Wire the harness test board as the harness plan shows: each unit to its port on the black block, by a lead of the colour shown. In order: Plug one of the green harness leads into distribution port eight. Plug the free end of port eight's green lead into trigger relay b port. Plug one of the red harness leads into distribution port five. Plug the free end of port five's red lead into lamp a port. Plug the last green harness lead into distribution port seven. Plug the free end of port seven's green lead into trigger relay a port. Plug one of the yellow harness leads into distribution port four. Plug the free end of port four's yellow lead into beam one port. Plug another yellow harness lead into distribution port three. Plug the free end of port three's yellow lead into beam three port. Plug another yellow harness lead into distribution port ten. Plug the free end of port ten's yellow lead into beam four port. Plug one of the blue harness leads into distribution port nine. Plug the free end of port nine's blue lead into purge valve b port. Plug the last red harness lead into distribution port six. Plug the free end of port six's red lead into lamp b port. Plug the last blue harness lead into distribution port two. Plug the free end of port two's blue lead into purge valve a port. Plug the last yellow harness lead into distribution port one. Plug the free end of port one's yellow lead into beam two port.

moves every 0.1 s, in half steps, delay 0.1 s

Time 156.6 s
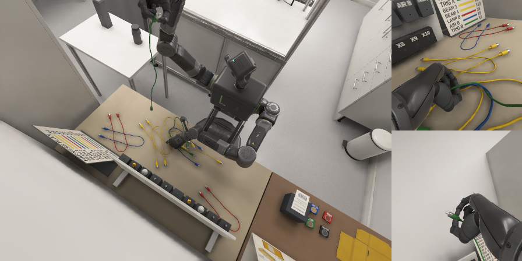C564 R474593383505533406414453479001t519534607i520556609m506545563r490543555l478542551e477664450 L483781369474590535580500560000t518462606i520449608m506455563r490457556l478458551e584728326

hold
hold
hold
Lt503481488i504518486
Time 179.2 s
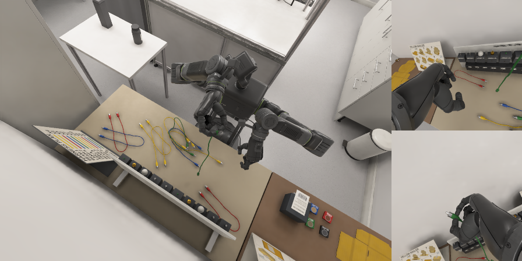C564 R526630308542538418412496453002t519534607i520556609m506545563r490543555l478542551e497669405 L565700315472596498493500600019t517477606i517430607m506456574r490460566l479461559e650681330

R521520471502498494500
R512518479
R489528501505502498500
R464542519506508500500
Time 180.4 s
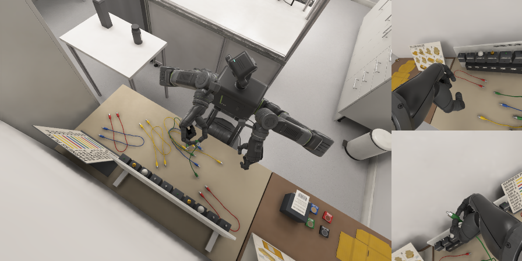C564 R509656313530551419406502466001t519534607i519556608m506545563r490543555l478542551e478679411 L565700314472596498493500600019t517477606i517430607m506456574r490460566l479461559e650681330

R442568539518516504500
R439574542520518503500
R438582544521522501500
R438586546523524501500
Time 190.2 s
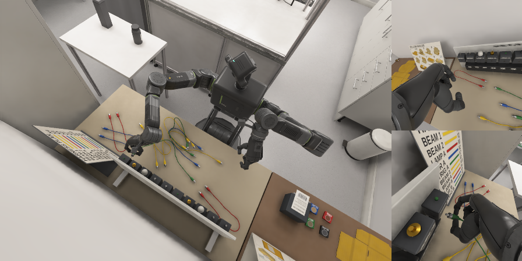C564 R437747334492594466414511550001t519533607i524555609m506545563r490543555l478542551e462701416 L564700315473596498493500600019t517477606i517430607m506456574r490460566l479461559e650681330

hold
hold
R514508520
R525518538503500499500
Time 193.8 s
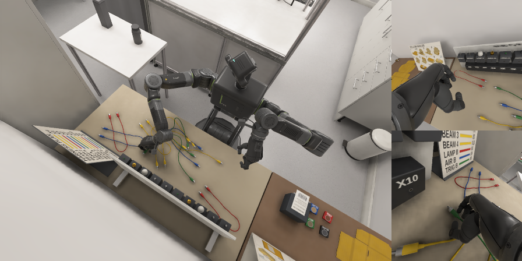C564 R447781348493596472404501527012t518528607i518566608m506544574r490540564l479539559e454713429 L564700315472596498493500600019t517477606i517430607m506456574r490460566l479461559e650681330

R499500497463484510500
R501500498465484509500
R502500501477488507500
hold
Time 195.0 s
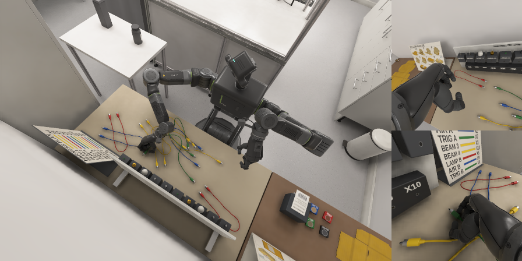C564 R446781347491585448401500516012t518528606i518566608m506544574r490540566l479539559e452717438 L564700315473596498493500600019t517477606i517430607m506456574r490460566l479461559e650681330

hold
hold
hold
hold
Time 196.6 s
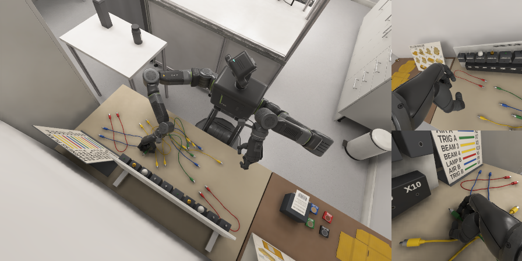C564 R446781347491585448401500516012t518528606i518566608m506544574r490540566l479539559e452717438 L564700315473596498493500600019t517477606i517430607m506456574r490460566l479461559e650681330

hold
hold
hold
hold
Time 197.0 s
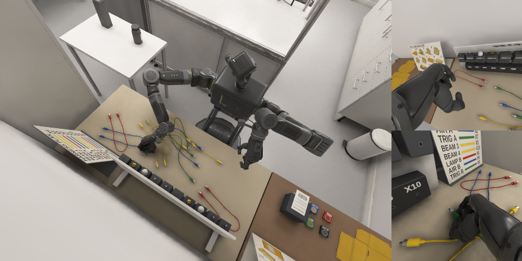C564 R446781347491585448401500516012t518528606i518566608m506544574r490540566l479539559e452717438 L564700315473596498493500600019t517477606i517430607m506456574r490460566l479461559e650681330

hold
R500498500498512499500
R500498500498526499500
R501498498500532500500
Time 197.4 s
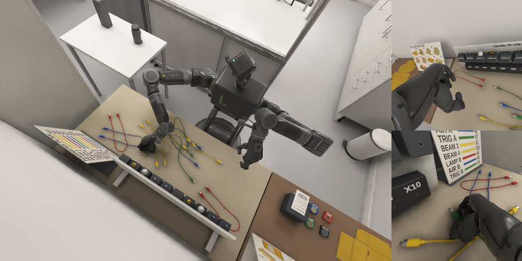C564 R446781347489585448402500520012t518528606i518566608m506544574r490540566l479539559e452717436 L564700315473596498493500600019t517477606i517430607m506456574r490460566l479461559e650681330

R501498498500534500500
R498498499500534500500
R498498499500534500500
R498500499500534500500
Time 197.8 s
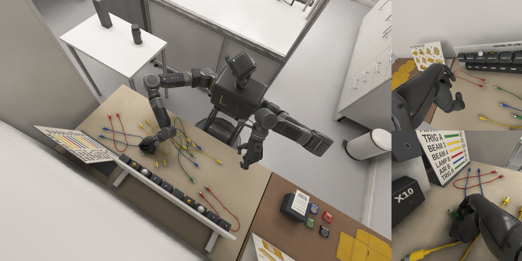C564 R445781346478585451409500541012t518528606i518566608m506544574r490540566l479539559e454718428 L564700315473596498493500600019t517477606i517430607m506456574r490460566l479461559e650681330

R499500497500532500500
R498498499500520500500
R500496500
R501498503500502500500
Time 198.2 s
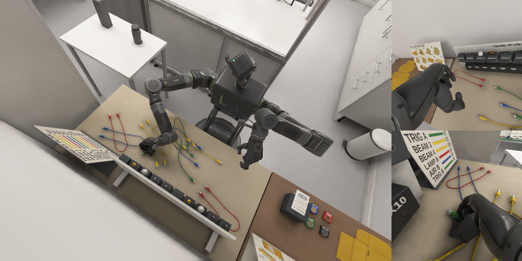C564 R445781346471585456417501556012t518528606i518566608m506544574r490540566l479539559e456719423 L564700314473596498493500600019t517477606i517430607m506456574r490460566l479461559e650681330

R501498503
hold
hold
R499498502500504500500
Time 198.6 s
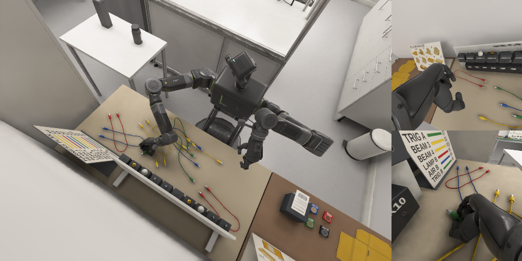C564 R445781346470585456418501557012t518528606i518566608m506544574r490540566l479539559e456719423 L564700315473596498493500600019t517477606i517430607m506456574r490460566l479461559e650681330

R497498501500508500500
R498498499500512500500
R499498497502512501500
R498498499502512501500
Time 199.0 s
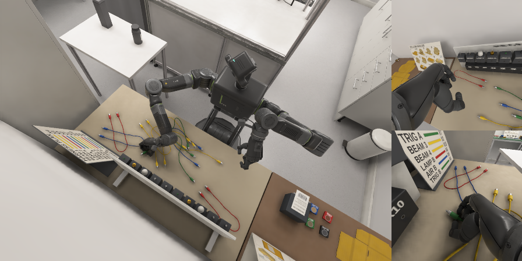C564 R444781346468585458422500562012t518528606i518566608m506544574r490540566l479539559e457719421 L564700315473596498493500600019t517477606i517430607m506456574r490460566l479461559e650681330

R497498501500512500500
R497496501499512502500
R498496499499510502500
R498498499500508500500
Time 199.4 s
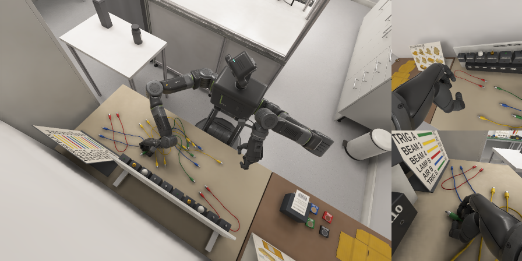C564 R443781346464585461426500568012t518528606i518566608m506544574r490540566l479539559e458720418 L564700315473596498493500600019t517477606i517430607m506456574r490460566l479461559e650681330

hold
hold
hold
hold
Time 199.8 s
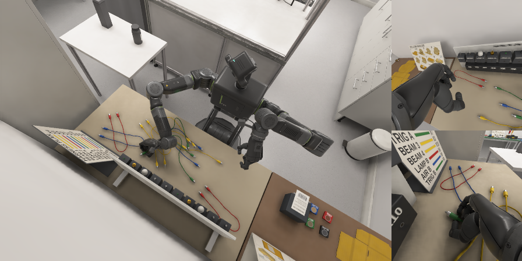C564 R443781346464585462428500569012t518528606i518566608m506544574r490540566l479539559e458720418 L564700315473596498493500600019t517477606i517430607m506456574r490460566l479461559e650681330

hold
hold
hold
hold
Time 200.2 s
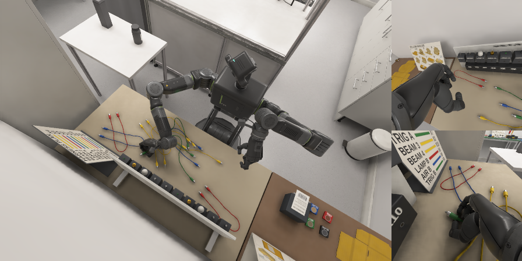C564 R443781346464585462428500569012t518528606i518566608m506544574r490540566l479539559e458720418 L564700315473596498493500600019t517477606i517430607m506456574r490460566l479461559e650681330

hold
hold
R496500499
R491502495
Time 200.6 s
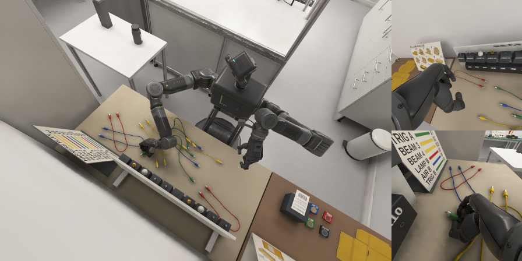C564 R443781346464585462428500569012t518528606i518566608m506544574r490540566l479539559e458720418 L564700315473596498493500600019t517477606i517430607m506456574r490460566l479461559e650681330

hold
hold
hold
hold
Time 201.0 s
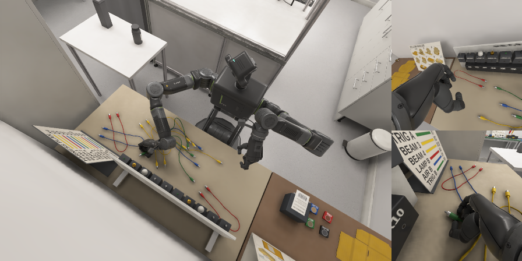C564 R442782345464585462428500569012t518528606i518566608m506544574r490540566l479539559e458720417 L564700315473596498493500600019t517477606i517430607m506456574r490460566l479461559e650681330

hold
Ri499500499
hold
R500496500
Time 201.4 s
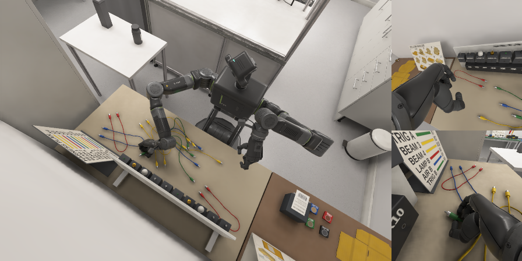C564 R442782345464585462428500569012t518528606i517566607m506544574r490540566l479539559e458720417 L564700315473596498493500600019t517477606i517430607m506456574r490460566l479461559e650681330

R499494502
Rt499500500
R501494503
Ri500500501
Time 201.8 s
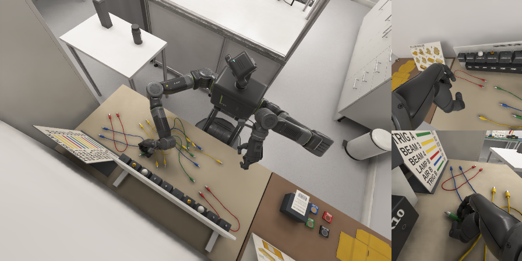C564 R442781345464585462428500569012t517528606i517566607m506544574r490540566l479539559e458720417 L564700315473596498493500600019t517477606i517430607m506456574r490460566l479461559e650681330

hold
hold
hold
hold
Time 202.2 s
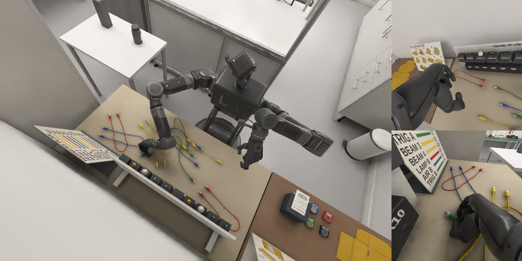C564 R442781345464585462428500569012t517528606i517566608m506544574r490540566l479539559e458720417 L564700315473596498493500600019t517477606i517430607m506456574r490460566l479461559e650681330

Rt500502500i500497500
Rt501505500i501494500
hold
Rt500503500i500494500
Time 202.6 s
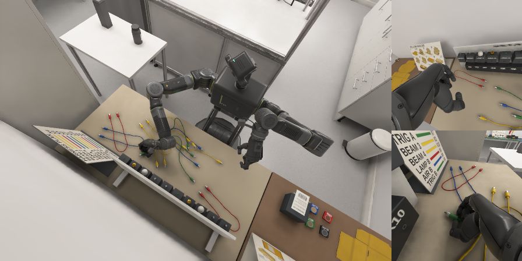C564 R442781345464585462428500569006t518531606i518562608m506544574r490540566l479539559e458720417 L564700315473596498493500600019t517477606i517430607m506456574r490460566l479461559e650681330

Ri501494500
Rt500501500i501494500
Ri500499499
Rt501507497i501492496m500500499r500500499l500500499
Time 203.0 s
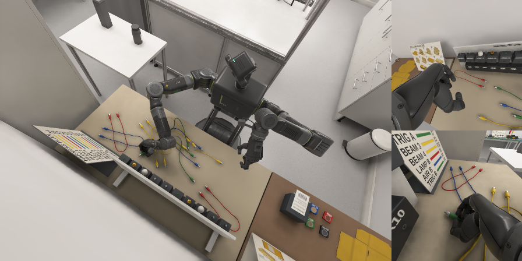C564 R442781345464585462428500569003t517532607i519557609m506544574r490540566l479539559e458720417 L564700315473596498493500600019t517477606i517430607m506456574r490460566l479461559e650681330

Rt502515492i503485490m500500497r500500497l500500497
Rt502520488i504480487
Rm500500497r500500497
R500494500t503520488m500500497r500500497l501501498
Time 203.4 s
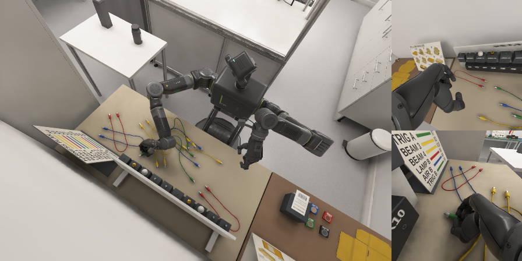C564 R442781345464585462428500569001t517533607i519556609m506544571r490540563l479540557e458720417 L564700315473596498493500600019t517477606i517430607m506456574r490460566l479461559e650681330

R500486500t503521487i504480485m500500497l501501498
R500474500m500500497r500500497l501501498e503480499
R501466503i504479485m500500497r500500497l500500498e501476503
R501464503e502478501
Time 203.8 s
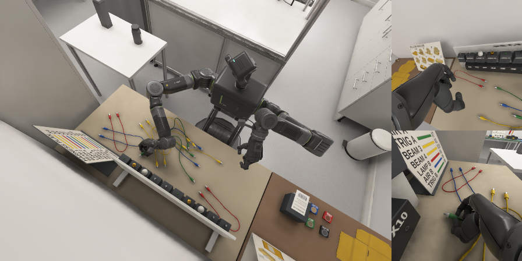C564 R441777345464585462428500569001t517534607i519556609m507544567r491540559l479541554e459717418 L564700315473596498493500600019t517477606i517430607m506456574r490460566l479461559e650681330

R501468503m500500497r500501498l500500498e499488502
R502474501
hold
R501492503m500501498r499501499l500501499
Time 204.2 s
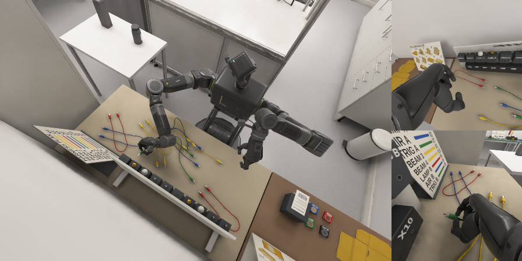C564 R442773345464585462428500569001t517534607i519556609m507544564r491541557l479541552e458715418 L564700314473596498493500600019t517477606i517430607m506456574r490460566l479461559e649681330

hold
hold
Rr500501499
hold
R500506500
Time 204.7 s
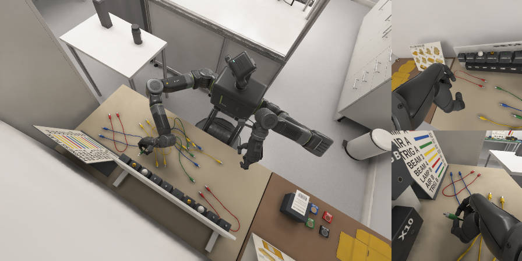C564 R442773345464585462428500569002t517534607i519556609m507545562r490542556l478542551e458715418 L564700315473596498493500600019t517477606i517430607m506456574r490460566l479461559e649681330

R500524500
R499538502
R501542503
R501530503
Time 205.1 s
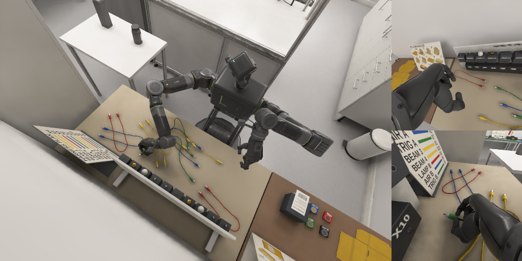C564 R441779345464585462428500569002t517534607i519556609m507545562r490542556l478542551e458718417 L564700315473596498493500600019t517477606i517430607m506456574r490460566l479461559e649681330

R502516501
hold
hold
hold
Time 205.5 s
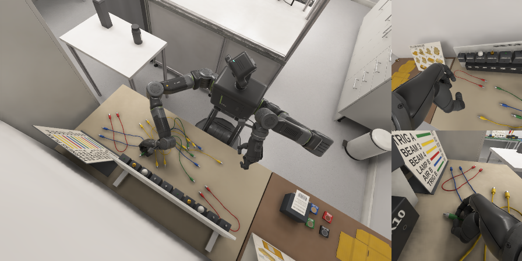C564 R441781345463585462428500569001t517534607i519556609m507545562r490542556l478542551e458719417 L565700315472596498493500600019t517477606i517430607m506456574r490460566l479461559e649681330

hold
hold
hold
Rr500501500
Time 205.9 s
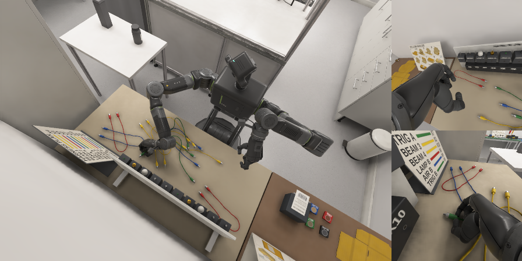C564 R441781345464585462428500569001t517534607i519556609m507545562r490542556l478542551e458719417 L565700315472596498493500600019t517477606i517430607m506456574r490460566l479461559e649681330

Rt503515492i503485489m500500503r500500501l500500501
Rt501504497i500499495m500499506r500498506l501498503
Rt501495500i499508498m500499510l501498507
Rt501493501i499510499m500499508r500499508
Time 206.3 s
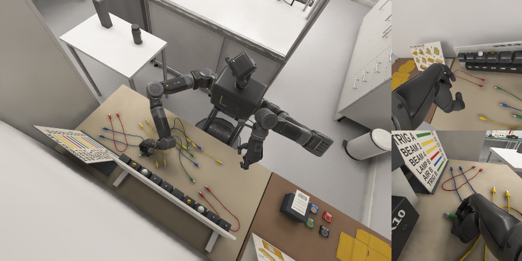C564 R441781345464585462428500569002t517534606i518559607m507544569r490540561l479540555e458719417 L564700315473596498493500600019t517477606i517430607m506456574r490460566l479461559e649681330

Rt501492501i499510500
R501496503t500497500i499504500m500500502r500500502l500500502
Rr500500501
R501492503i500498501
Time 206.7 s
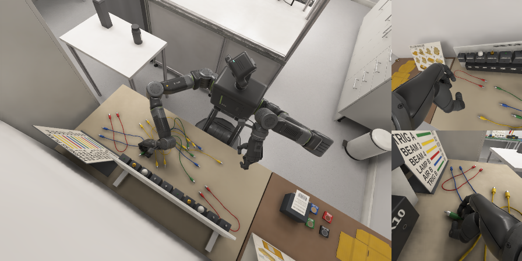C564 R441781345464585462428500569013t518527607i517567607m507543574r490540565l479539559e458719417 L564700315473596498493500600019t517477606i517430607m506456574r490460566l479461559e649681330

R501474503
R502452501i500499500
R502442501
R502448501
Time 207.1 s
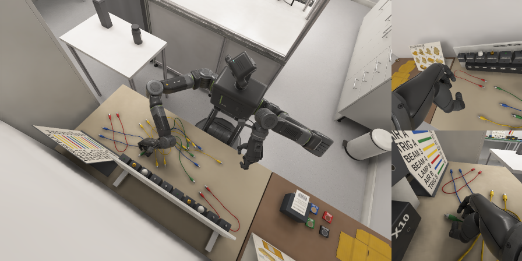C564 R442774345464585462428500569012t518528607i517566608m507543574r490540566l479539559e458716418 L564700315473596498493500600019t517477606i517430607m506456574r490460566l479461559e649681330

R499466502
hold
hold
hold
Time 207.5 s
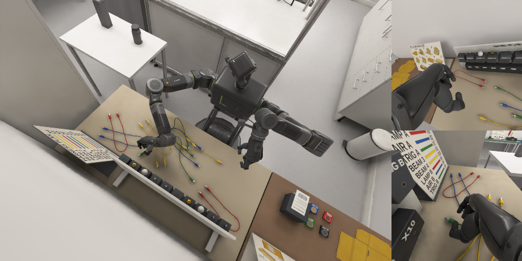C564 R442771345464585462428500569012t518528607i517566608m507543574r490540566l479539559e458714419 L564700315473596498493500600019t517477606i517430607m506456574r490460566l479461559e649681330

hold
hold
hold
hold
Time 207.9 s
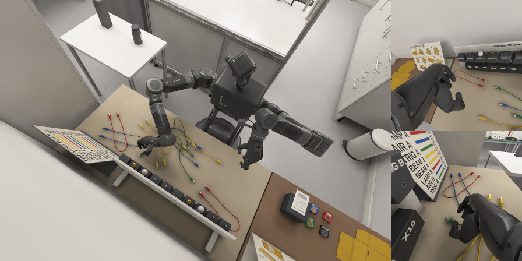C564 R441771345464585462428500569012t518528607i517566608m507543574r490540566l479539559e458714419 L564700315473596498493500600019t517477606i517430607m506456574r490460566l479461559e649681330

hold
hold
hold
hold
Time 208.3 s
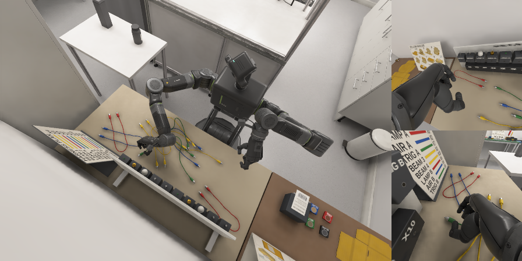C564 R441771345464585462428500569012t518528607i517566608m507543574r490540566l479539559e458714419 L564700315473596498493500600019t517477606i517430607m506456574r490460566l479461559e649681330

hold
hold
hold
hold
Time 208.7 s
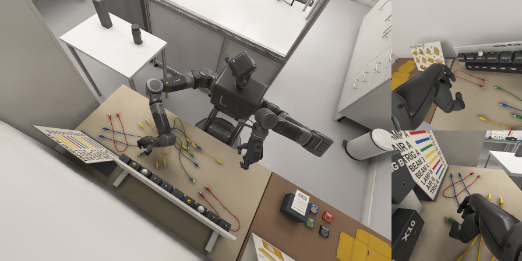C564 R441771345464585462428500569012t518528607i517566608m507543574r490540566l479539559e458714419 L564700315473596498493500600019t517477606i517430607m506456574r490460566l479461559e649681330

hold
hold
hold
hold
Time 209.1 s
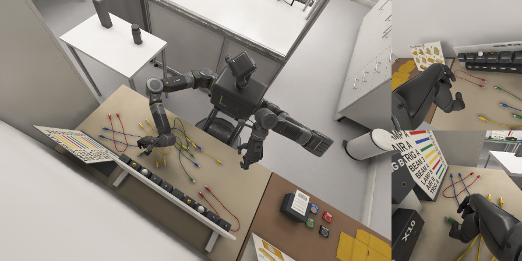C564 R441771345464585462428500569012t518528606i517566608m507543574r490540566l479539559e458714419 L564700315473596498493500600019t517477606i517430607m506456574r490460566l479461559e649681330

hold
hold
hold
hold
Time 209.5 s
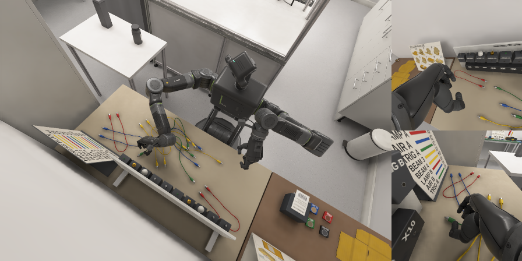C564 R441771345464585462428500569012t518528606i517566608m507543574r490540566l479539559e458714419 L564700315473596498493500600019t517477606i517430607m506456574r490460566l479461559e649681330

hold
hold
hold
hold
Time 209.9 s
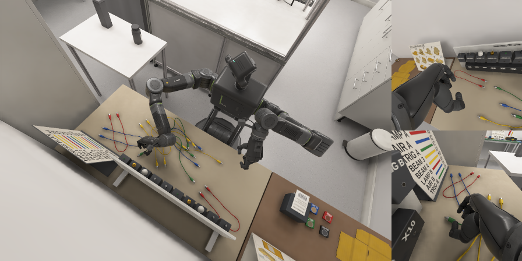C564 R441771345464585462428500569012t518528606i517566608m507543574r490540566l479539559e458714419 L564700315473596498493500600019t517477606i517430607m506456574r490460566l479461559e649681330

hold
hold
hold
hold
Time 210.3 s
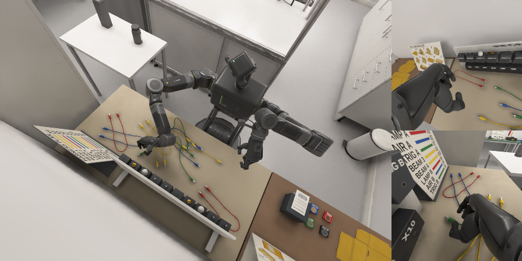C564 R441771345464585462428500569012t518528607i517566608m507543574r490540566l479539559e458714419 L564700315473596498493500600019t517477606i517430607m506456574r490460566l479461559e649681330

hold
hold
hold
hold
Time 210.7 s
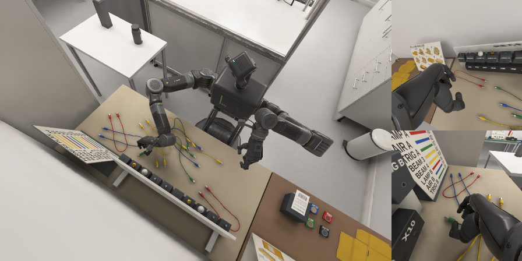C564 R441771345464585462428500569012t518528606i517566608m507543574r490540566l479539559e458714419 L564700315473596498493500600019t517477606i517430607m506456574r490460566l479461559e649681330

hold
hold
hold
hold
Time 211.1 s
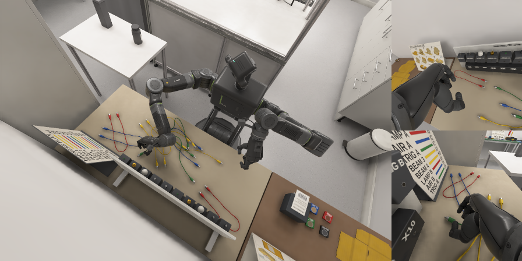C564 R441771345464585462428500569012t518528607i517566608m507543574r490540566l479539559e458714419 L564700315473596498493500600019t517477606i517430607m506456574r490460566l479461559e649681330

hold
hold
hold
hold
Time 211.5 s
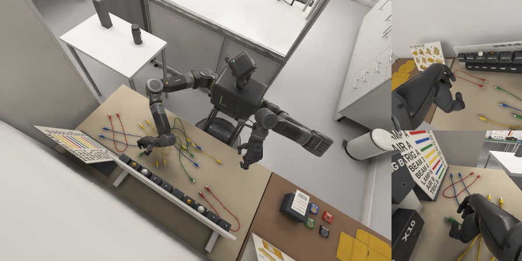C564 R441771345464585462428500569012t518528607i517566608m507543574r490540566l479539559e458714419 L564700315473596498493500600019t517477606i517430607m506456574r490460566l479461559e649681330

hold
hold
hold
hold
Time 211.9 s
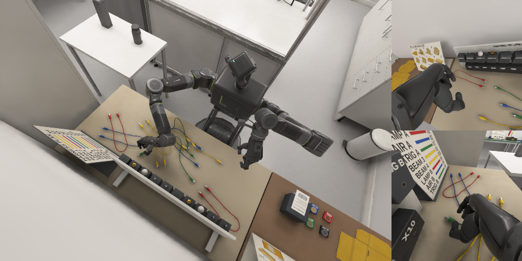C564 R441771345464585462428500569012t518528606i517566608m507543574r490540566l479539559e458714419 L564700315473596498493500600019t517477606i517430607m506456574r490460566l479461559e649681330

hold
hold
hold
hold
